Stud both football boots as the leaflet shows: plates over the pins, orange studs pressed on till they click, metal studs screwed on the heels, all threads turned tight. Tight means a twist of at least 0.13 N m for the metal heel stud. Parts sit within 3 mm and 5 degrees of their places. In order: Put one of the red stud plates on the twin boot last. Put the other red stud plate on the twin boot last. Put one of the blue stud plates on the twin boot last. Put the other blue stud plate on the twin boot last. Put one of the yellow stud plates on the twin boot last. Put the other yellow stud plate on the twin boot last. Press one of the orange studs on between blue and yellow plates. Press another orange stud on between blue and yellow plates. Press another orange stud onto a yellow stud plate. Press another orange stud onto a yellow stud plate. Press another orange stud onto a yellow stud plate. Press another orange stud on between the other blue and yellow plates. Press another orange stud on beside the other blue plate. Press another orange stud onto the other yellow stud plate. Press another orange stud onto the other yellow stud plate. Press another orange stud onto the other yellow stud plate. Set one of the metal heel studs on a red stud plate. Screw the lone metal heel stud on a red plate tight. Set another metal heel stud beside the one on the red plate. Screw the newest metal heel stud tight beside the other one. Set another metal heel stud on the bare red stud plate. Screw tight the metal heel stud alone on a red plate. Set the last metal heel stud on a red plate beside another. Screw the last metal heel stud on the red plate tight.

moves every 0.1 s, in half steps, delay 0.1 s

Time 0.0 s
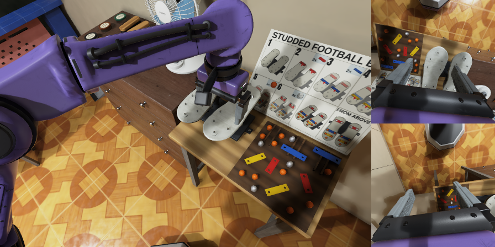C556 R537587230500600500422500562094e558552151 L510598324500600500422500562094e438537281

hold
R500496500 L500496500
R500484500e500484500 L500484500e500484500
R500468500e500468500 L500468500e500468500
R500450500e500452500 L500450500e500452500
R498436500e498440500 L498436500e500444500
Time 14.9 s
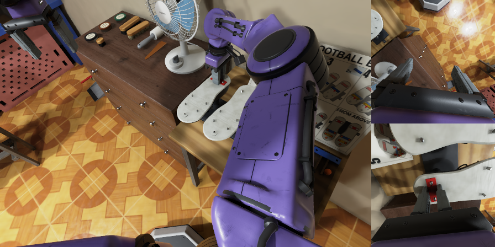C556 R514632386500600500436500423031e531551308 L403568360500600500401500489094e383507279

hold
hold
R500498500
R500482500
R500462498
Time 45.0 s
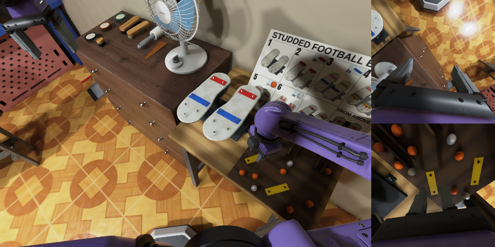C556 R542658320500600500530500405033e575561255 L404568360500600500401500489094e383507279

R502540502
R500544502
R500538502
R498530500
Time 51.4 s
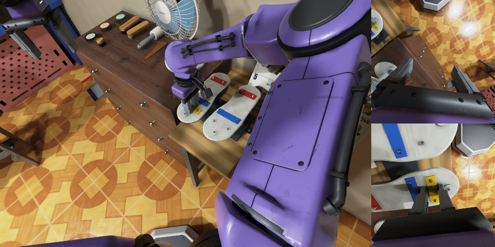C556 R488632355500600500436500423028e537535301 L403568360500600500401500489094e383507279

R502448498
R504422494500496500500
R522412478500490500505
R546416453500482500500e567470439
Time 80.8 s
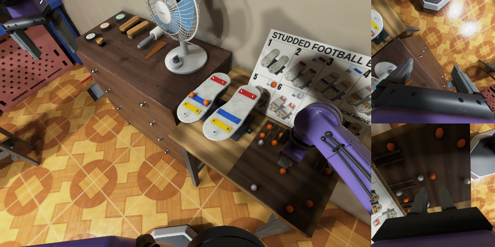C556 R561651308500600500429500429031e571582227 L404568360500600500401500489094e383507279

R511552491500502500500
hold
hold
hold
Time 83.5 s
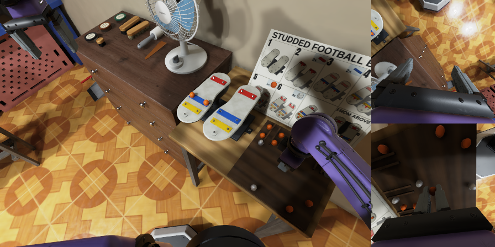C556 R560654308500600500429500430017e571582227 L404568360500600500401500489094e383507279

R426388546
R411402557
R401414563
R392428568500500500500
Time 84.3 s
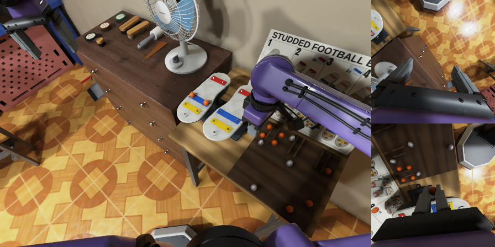C556 R531625328501600500429500430017e574555260 L404568360500600500401500489094e383507279

R378474579
R377482581
R375488581
R373494581
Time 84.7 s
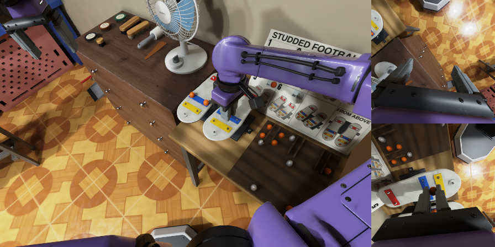C556 R512621340501600499429500430017e561541281 L404568360500600500401500489094e383507279

R376496579e398474600
R395500566
R416502554
R424506550
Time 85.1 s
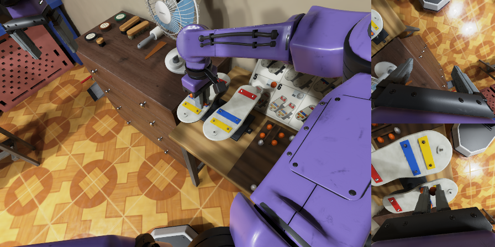C556 R494621352501600499429500430017e547537296 L403568360500600500401500489094e383507279

R426506548
R443506538
R464504523
hold
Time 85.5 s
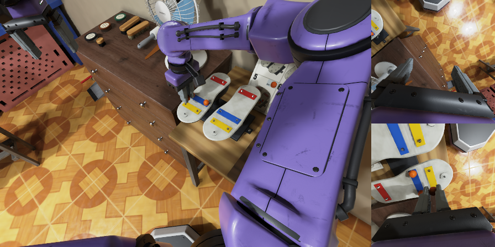C556 R484622358501600499429500430017e538537301 L404568360500600500401500489094e383507279

hold
hold
R502500500
R502508500
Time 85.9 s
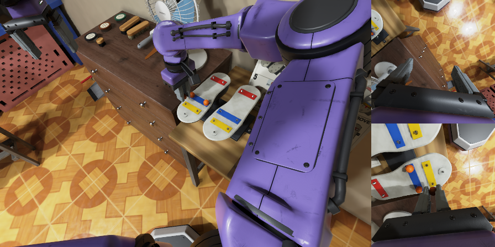C556 R483622359500600500429500430017e537537302 L404568360500600500401500489094e383507279

R502522500
R502534500
R502538500
R500534500
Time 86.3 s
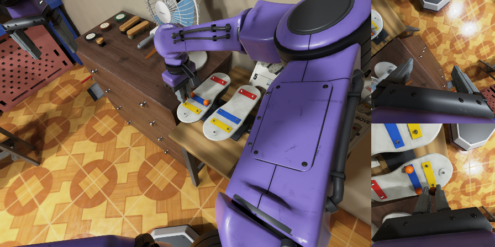C556 R483624359500600500429500430017e536538303 L403568360500600500401500489094e383507279

R500528500
R500522500e502518504
R500518500e502518504
R500516500e502512502
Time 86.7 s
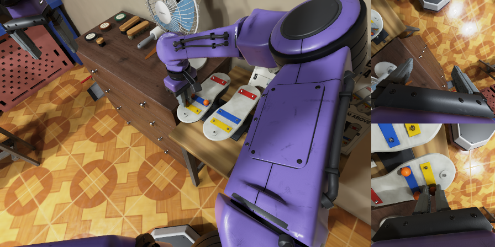C556 R483630359500600500429500430017e536541304 L403568360500600500401500489094e383507279

R500514498
R500512498
hold
R500508498
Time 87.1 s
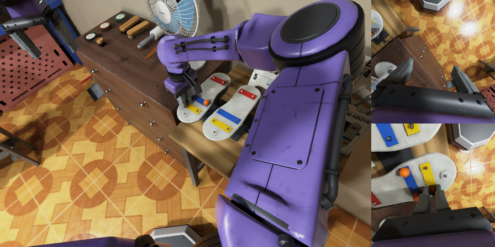C556 R483631359500600501429501430017e536542304 L404568359500600500401500489094e383507279

R500498500
R500496500
R500494500
hold
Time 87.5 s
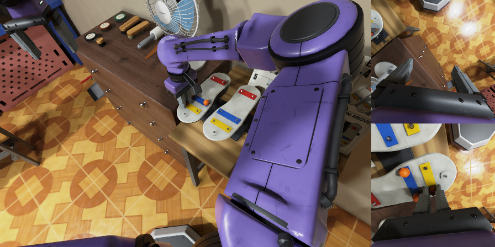C556 R483631359500600500429500430017e536542304 L404568360500600500401500489094e383507279

hold
R500494500500500500511
hold
hold
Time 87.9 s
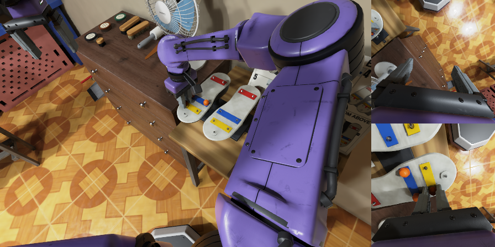C556 R483630359500600500429500430028e536542304 L404568360500600500401500489094e383507279

hold
R500498498
R500482498
R502462498
R509438491
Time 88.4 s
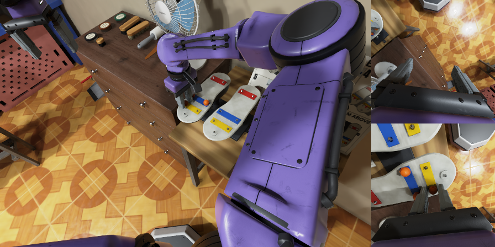C556 R483629359500600500429500430028e536540303 L404568360500600500401500489094e383507279

R520424477500500500503e535466469
R546432449500500500500e564470449
R572454423e592482429
R594480403e607498412
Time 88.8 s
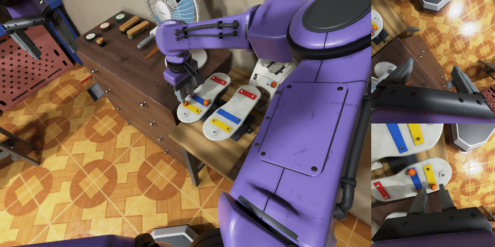C556 R485619356500600500429500430031e541536299 L403568360500600500401500489094e383507279

R603500392e612516400
R603516390e611538392
R601524387e605556382
R599532389e596580375
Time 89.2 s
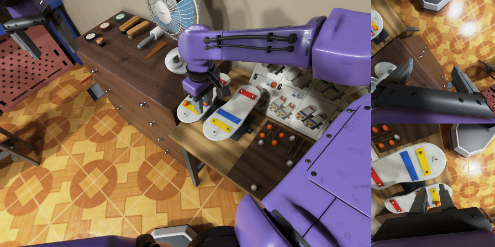C556 R503618339500600501429500430031e562540280 L404568360500600500401500489094e383507279

R599536389
R597542389
R597546391
R595550391
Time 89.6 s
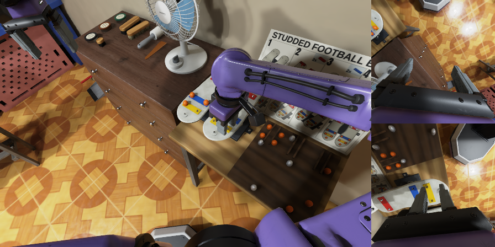C556 R517622324500600501429500430031e573552263 L403568360500600500401500489094e383507279

R594552393
R596554393
R598558395
R598562395
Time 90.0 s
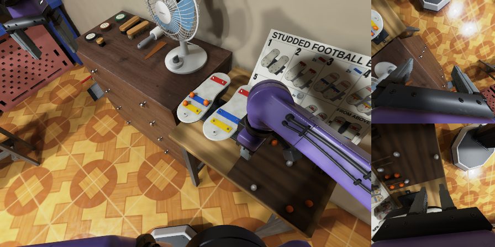C556 R531630307499600501429500429031e573578234 L404568360500600500401500489094e383507279

R596568395e430534346
R594574397e438496365
R590576403e453464386
R574568419e468454417
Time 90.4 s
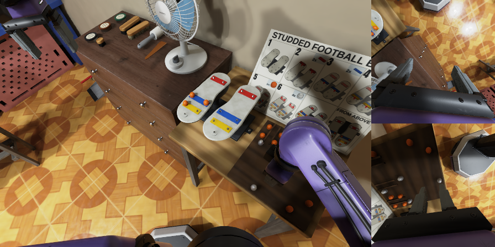C556 R548641289499600500429499430031e561585204 L404568360500600500401500489094e383507279

R557558440e484452447
R544564455e496456470
R537572463e507458488
R526560474e508470497
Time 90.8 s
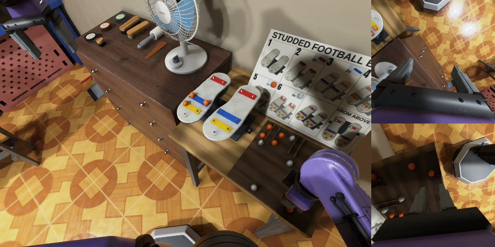C556 R557652280500600500429500430031e559578198 L404568360500600500401500489094e383507279

R515536483
hold
hold
hold
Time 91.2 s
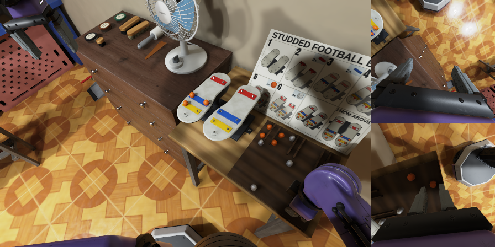C556 R560658277500600500429500430031e560576198 L404568360500600500401500489094e383507279

hold
R500512502e509492509
R500526502e521480520
R500538502e528474528
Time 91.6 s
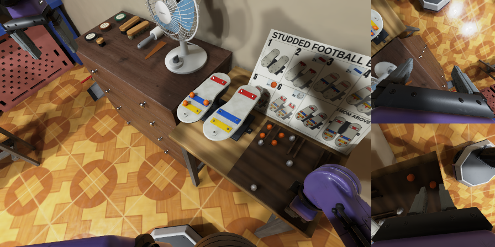C556 R559659277500600500429500430031e561575199 L404568360500600500401500489094e383507279

R502542502e530472532
R500538500e522482528
R500530500
hold
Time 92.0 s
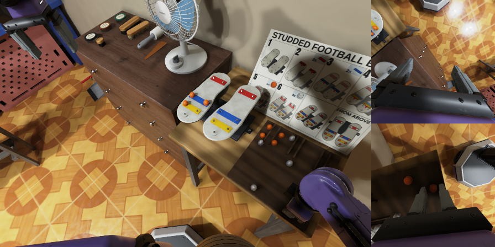C556 R560665277500600500429500430031e565572203 L404568360500600500401500489094e383507279

R500508500
hold
R500502500500500500469
hold
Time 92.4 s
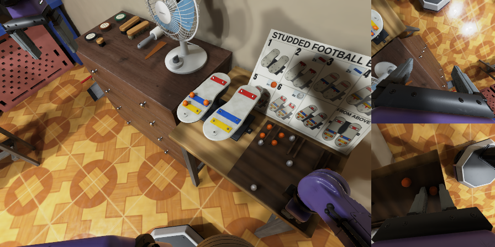C556 R560667277500600500429500430031e565572204 L404568360500600500401500489094e383507279

hold
hold
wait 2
R500482500
R498460500
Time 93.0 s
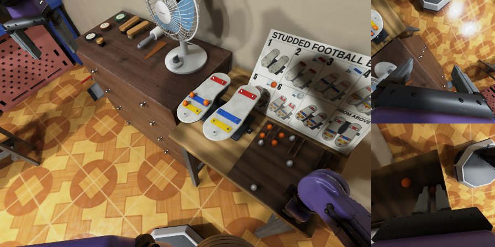C556 R560667277500600500429500430018e565572204 L404568360500600500401500489094e383507279

R494432506
R487412513e495476484
R471400532e506478500
R454394549e518482527
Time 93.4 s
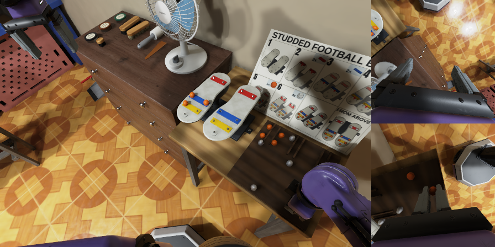C556 R559656278500600500429500430018e565569202 L404568360500600500401500489094e383507279

R439398567
R426406581
R417418590
R410428595
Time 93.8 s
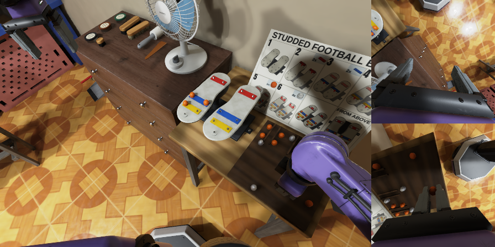C556 R549641289500600500429500430018e568566208 L404568360500600500401500489094e383507279

R406436599
R406442601
R404448603
R404454605
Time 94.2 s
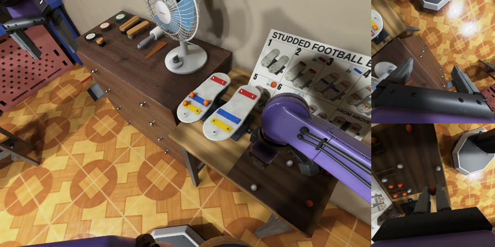C556 R535631304500600499429500430018e576563229 L404568360500600500401500489094e383507279

R402460605
R402462605
R402466607
R402470607
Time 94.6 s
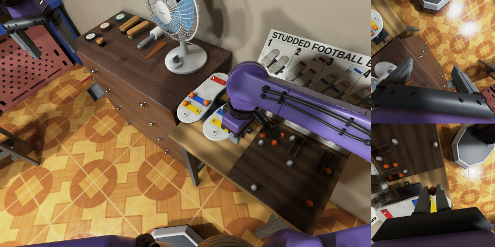C556 R520624321500600499429500430018e575559255 L404568360500600500401500489094e383507279

R401476609
R404482605
R419488590
R434494571
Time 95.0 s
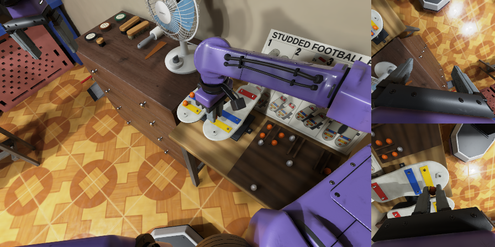C556 R503620339501600499429500430018e563553283 L404568360500600500401500489094e383507279

R443504564
R445512562e445504560
R458514547
R476510530
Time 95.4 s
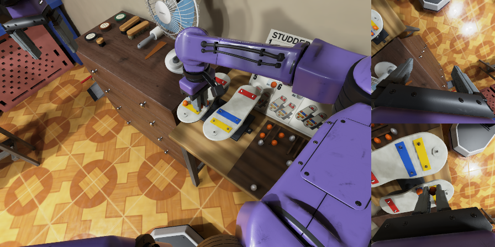C556 R494621349500600499429500430018e554552293 L404568360500600500401500489094e383507279

hold
hold
hold
hold
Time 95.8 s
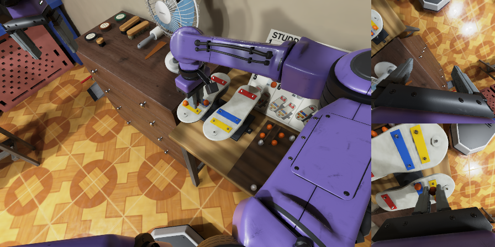C556 R493622351500600500429500430018e553553294 L404568360500600500401500489094e383507279

R500500500
R500502500
R500516500
R500530498
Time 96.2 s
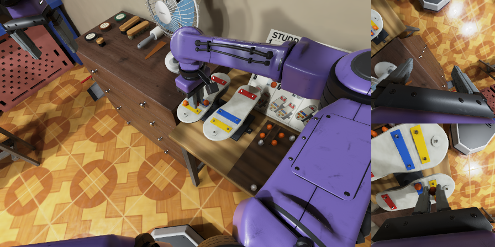C556 R493622351500600500429500430018e553553294 L403568360500600500401500489094e383507279

R500538498
R500538500
R500532500
R500524500
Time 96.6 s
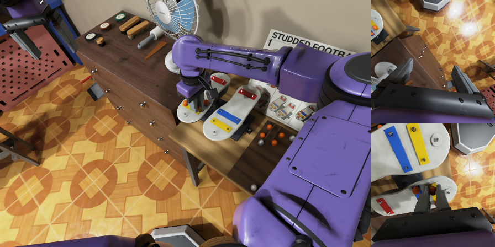C556 R493628351500600500429500430018e553554294 L404568360500600500401500489094e383507279

R500520500
R500516500
R500516500
R500514500
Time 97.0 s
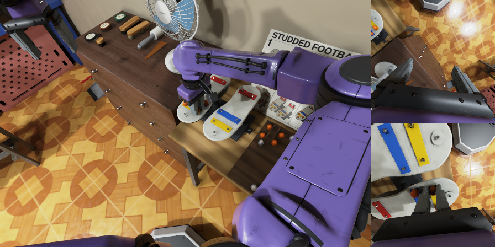C556 R493631351500600500429500430018e552556295 L404568360500600500401500489094e383507279

hold
hold
R500504500
R500496500
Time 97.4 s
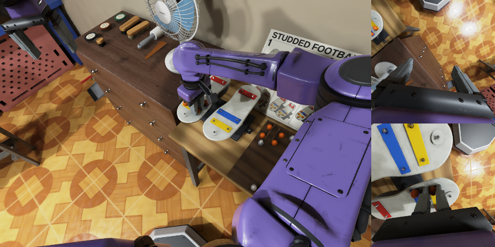C556 R493631351500600500429501430018e552556295 L403568359500600500401500489094e383507279

hold
hold
hold
hold
R500494500500500500510
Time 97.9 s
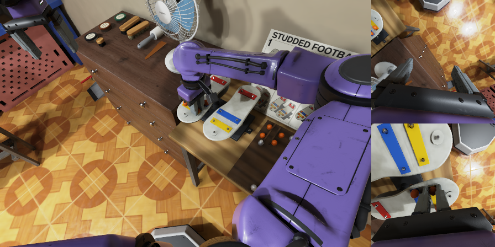C556 R493631351500600500429500430018e552555295 L404568360500600500401500489094e383507279

hold
hold
R500500498
R500492498
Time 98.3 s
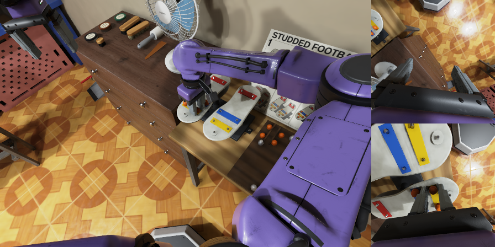C556 R493630351500600500429500430028e552555295 L403568360500600500401500489094e383507279

R500474500e504498496
R504450496
R511428489
R532426470500500500503
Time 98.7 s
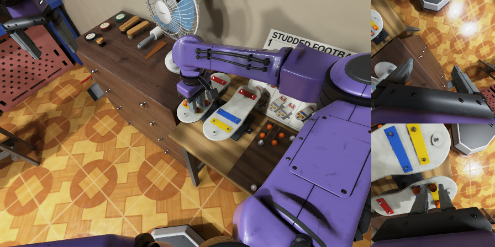C556 R494624350500600500429500430028e553554293 L404568360500600500401500489094e383506279

R562440447
R588466425
R605490412
R612508406
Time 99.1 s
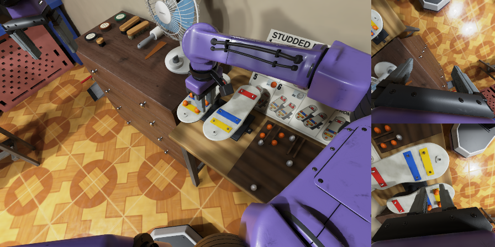C556 R503617342500600500429500430031e560551286 L403568360500600500401500489094e383506279

R610520406
R610528404
R608534406
R608538406
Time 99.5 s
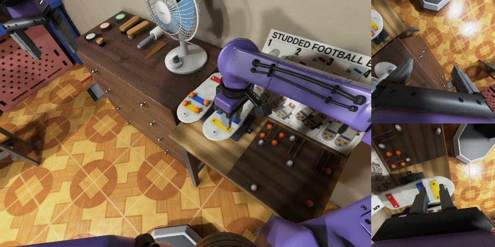C556 R522620326500600501429500430031e574557260 L404568360500600500401500489094e383506279

R608544406
R608546406
R607550408
R605554408e487524361
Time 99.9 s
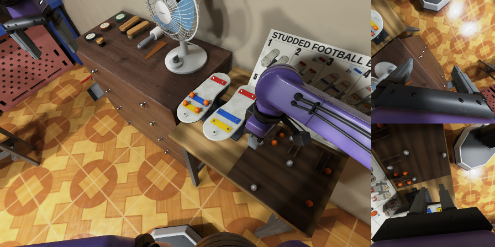C556 R537626314499600500429500430031e576562242 L404568360500600500401500489094e383506279

R603556410
R603560410
R601562413
R599568415
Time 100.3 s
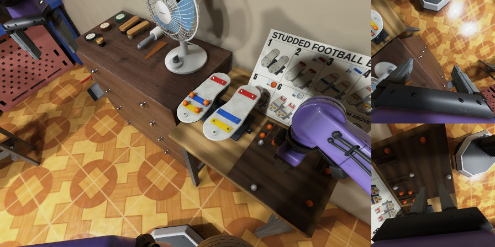C556 R555636298500600500429500430031e572566217 L404568360500600500401500489094e383507279

R595574417
R584572426e463524433
R565562443
R549560458
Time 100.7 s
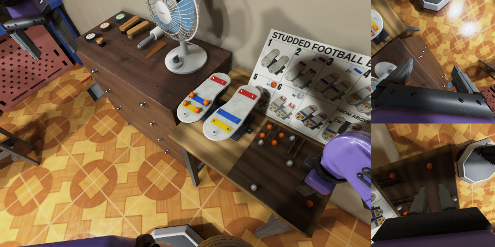C556 R569647286500600500429500430031e566570205 L404568360500600500401500489094e383507279

R539570467
R530566474
R519546483
hold
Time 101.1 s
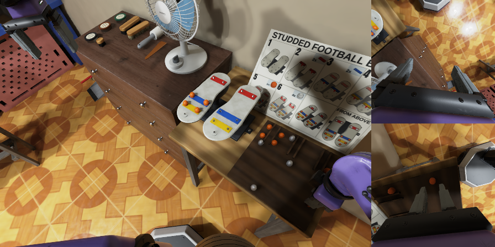C556 R574657281500600500429499430031e565572204 L404568360500600500401500489094e383507279

hold
hold
R500500500
R500502500
R500514500
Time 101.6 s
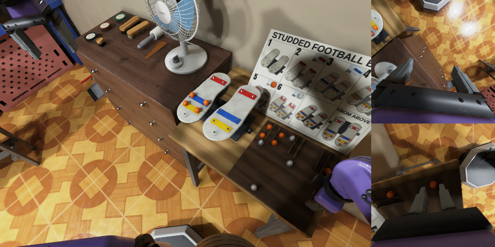C556 R575658281500600500429500430031e565572204 L403568360500600500401500489094e383507279

R500526500e500514504
R498536500
R498540500
R500536500
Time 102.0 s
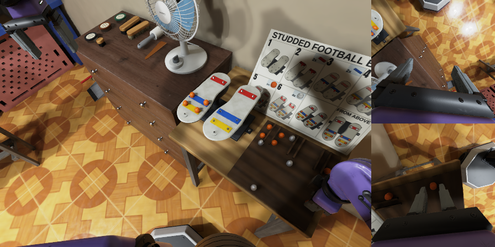C556 R575662281500600500429500430031e565574205 L404568360500600500401500489094e383507279

R500530500
R500520500
hold
hold
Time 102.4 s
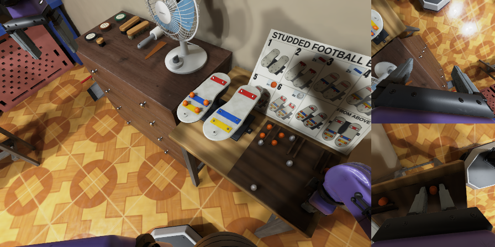C556 R575667281500600500429500430031e566575206 L404568360500600500401500489094e383507279

R500500500502500500469
hold
hold
hold
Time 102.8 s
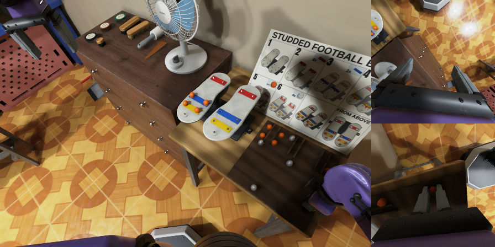C556 R575667281500600500429500430018e566575206 L404568360500600500401500489094e383507279

hold
hold
R498482500
R498460500
R492432505e495484486
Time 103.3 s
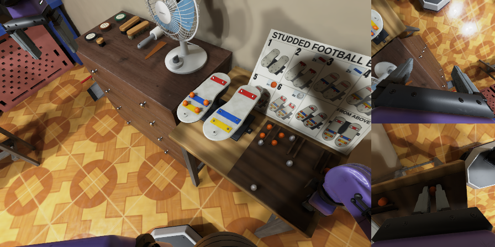C556 R575665281500600501429500430018e565574205 L404568360500600500401500489094e383507279

R481412511e497478488
R460400527e506474502
R438396543498500500500e517470517
R419402558e527472538
